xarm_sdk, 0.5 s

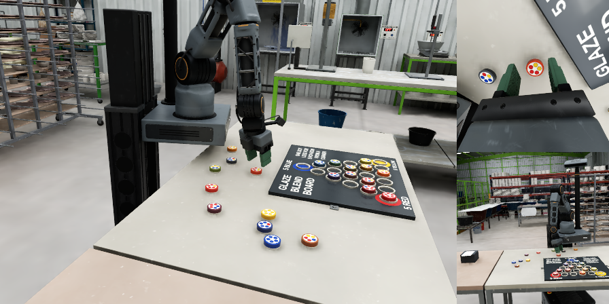R 296 -168 52, 19 20 -96, 71 -71 -1, 52. Base. Camera 253 -1229 464, -5 94 -35, 100 7 4
arm.set_servo_cartesian([295.9, -167.8, 52.2, -179.6, -16.0, 44.9])
arm.set_gripper_position(469)
base.move(0.0, 0.0, 0.0)

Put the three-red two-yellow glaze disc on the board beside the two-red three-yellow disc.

arm.set_servo_cartesian([294.9, -168.3, 44.0, -179.7, -15.7, 45.6])
base.move(0.1, 0.0, 0.0)
